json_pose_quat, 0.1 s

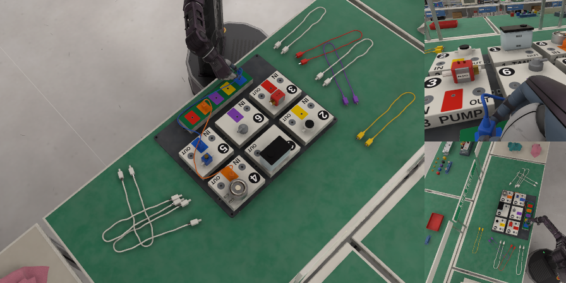R 88 -552 78, 64 23 -73, 34 -94 0, 5, tips 13 26 104, 13 50 105, 5 38 52, -9 36 47, -18 35 43. Base. Camera 184 -1517 1486, -10 43 -90, 99 12 -5
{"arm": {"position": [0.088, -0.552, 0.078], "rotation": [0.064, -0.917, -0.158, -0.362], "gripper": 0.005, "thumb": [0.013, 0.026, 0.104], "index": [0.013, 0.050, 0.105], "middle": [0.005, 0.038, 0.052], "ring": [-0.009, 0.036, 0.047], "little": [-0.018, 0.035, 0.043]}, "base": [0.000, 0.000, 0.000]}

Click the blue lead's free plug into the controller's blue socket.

{"arm": {"position": [0.088, -0.553, 0.078], "rotation": [0.058, -0.918, -0.161, -0.357], "gripper": 0.000, "thumb": [0.014, 0.038, 0.100], "index": [0.015, 0.037, 0.100], "ring": [-0.009, 0.035, 0.047]}}
